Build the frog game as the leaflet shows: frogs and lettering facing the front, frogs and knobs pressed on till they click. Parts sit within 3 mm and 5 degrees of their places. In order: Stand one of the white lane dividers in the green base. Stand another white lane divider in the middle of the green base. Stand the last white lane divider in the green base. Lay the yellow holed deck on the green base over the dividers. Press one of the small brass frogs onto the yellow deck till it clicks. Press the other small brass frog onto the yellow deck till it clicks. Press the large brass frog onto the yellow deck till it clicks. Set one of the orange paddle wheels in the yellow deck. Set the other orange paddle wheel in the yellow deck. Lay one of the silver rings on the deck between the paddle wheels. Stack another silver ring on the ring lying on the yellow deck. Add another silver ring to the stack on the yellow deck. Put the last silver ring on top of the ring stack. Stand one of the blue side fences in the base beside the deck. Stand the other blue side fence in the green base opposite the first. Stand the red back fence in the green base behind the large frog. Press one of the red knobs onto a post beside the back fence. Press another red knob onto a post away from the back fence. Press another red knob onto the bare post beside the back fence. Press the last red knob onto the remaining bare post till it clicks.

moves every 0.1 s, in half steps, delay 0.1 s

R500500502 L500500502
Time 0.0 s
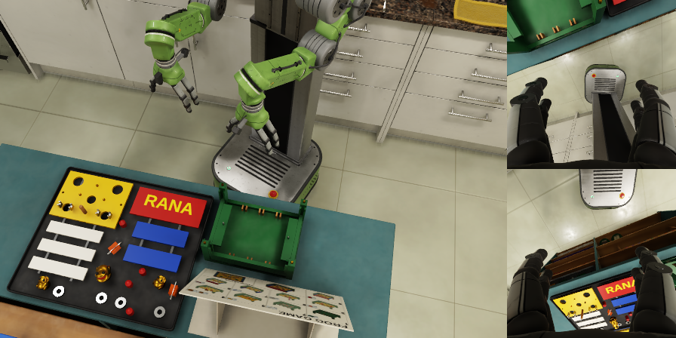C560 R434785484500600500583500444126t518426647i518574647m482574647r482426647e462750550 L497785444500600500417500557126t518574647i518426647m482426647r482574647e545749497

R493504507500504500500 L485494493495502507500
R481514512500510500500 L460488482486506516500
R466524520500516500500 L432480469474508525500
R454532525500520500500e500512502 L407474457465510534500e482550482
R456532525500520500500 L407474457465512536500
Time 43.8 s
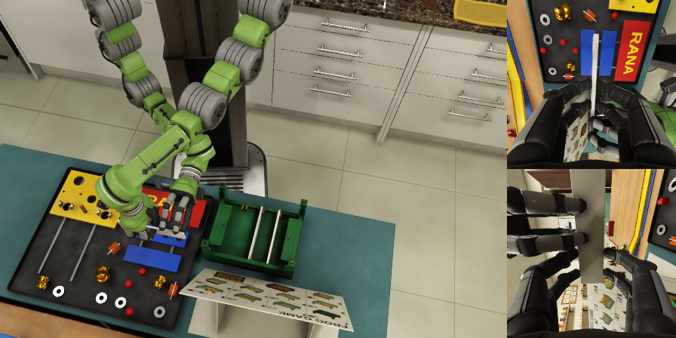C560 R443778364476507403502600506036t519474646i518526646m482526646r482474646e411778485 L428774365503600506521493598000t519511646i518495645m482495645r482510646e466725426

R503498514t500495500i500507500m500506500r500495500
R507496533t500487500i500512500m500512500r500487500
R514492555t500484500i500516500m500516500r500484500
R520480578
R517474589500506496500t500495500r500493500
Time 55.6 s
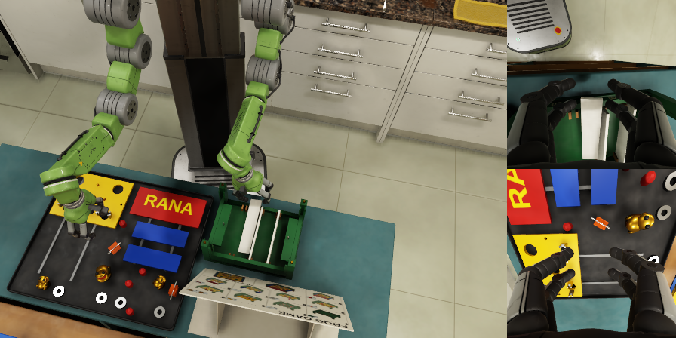C560 R378809384500600500477500403045t519470646i518531647m482531646r482468647e398765456 L500830416525597504594477475047t519531647i518468646m482468646r482531646e505765488

Rt500502499i500496499m500496499r500504499
Rt500511497i500483495m500483495r500517495 Lm500500501
Rt500503500i500497500m500497500r500503500
Rt500505499i500492498m500493498r500508498
Rt500513496i500481493m500481493r500519493
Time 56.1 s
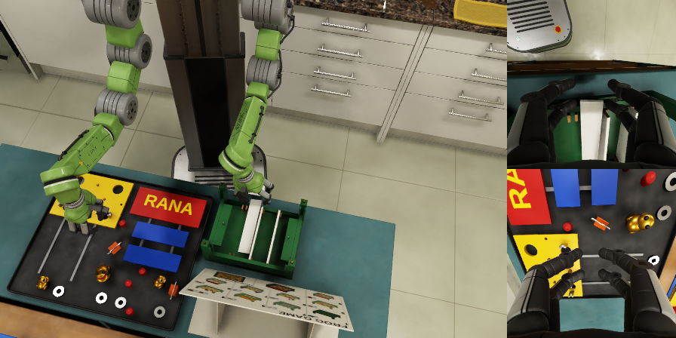C560 R378809384500600500477500403020t519481645i518517645m482517645r482482645e398765456 L500831417524597503594478475047t519531647i518468646m482469647r482531646e506765489

Rt500501500i500498500m500499500r500502500
Rt500507498i500491497m500490497r500510497
Rt500491503i500513505m500513505r500487505
Rt500493503i500511504 L502500500
Rr500489504
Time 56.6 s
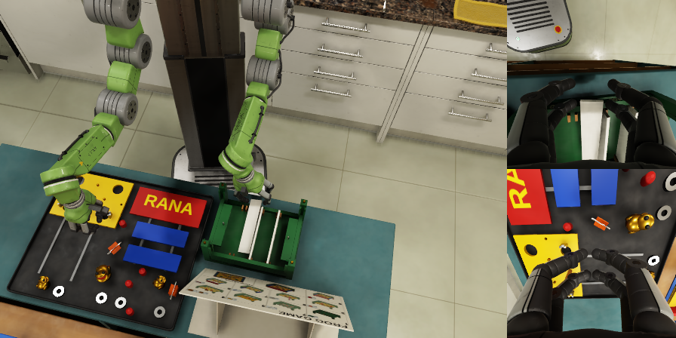C560 R378809384500600500477500403011t519485645i518512644m482512644r482488644e398765456 L500831417524597503594478475047t519531647i518468646m482469647r482531646e506765489

L502500502
hold
hold
R500498502 Lt500494500i500505500m500506500r500495500
L500500500500498498500t500489500i500511500m500512500r500489500
Lt500489500i500511500m500512500r500489500
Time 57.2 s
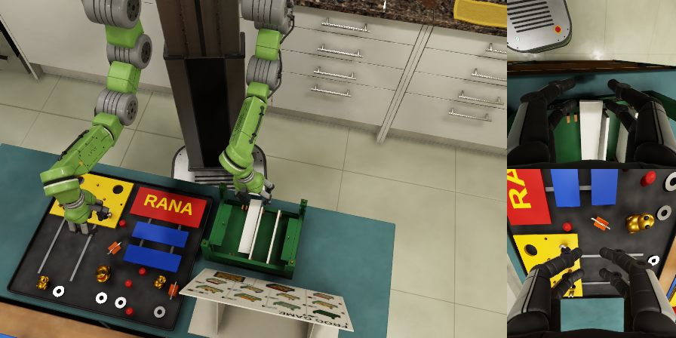C560 R378809384500600500477500403024t519480647i518520647m482520646r482480647e398765456 L500831416524597503594478475042t519528647i518470646m482470647r482529646e506765488

L500498502t500498500i500503500m500505499r500497500
Lt500496498i500507498m500511496r500491497
L502500500t500491496i500514495m500519493r500482494
Lt500487495i500519493m500524491r500477491
L500498502i500514494
